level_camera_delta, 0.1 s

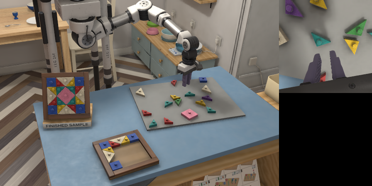R 254 854 1416, -1 100 0, -72 0 -69, 20. Base. Camera 936, 1 54 84, 100 -1 0

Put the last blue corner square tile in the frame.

R542501551500500500500 B500500500
